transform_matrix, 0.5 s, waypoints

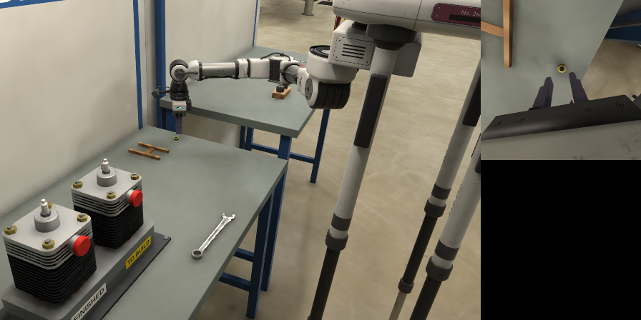R 775 -134 49, 0 0 -100, 51 -86 0, 32. Base. Camera 100 1104 695, 28 -83 -48, -93 -36 8
matrix: 0.858 0.514 0.003 0.775 0.514 -0.858 -0.003 -0.134 0.001 0.004 -1.000 0.049; gripper: 0.032
base: 0.000 0.000 0.000

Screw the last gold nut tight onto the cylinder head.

matrix: 0.864 0.504 0.000 0.786 0.504 -0.864 0.002 -0.133 0.001 -0.001 -1.000 0.014
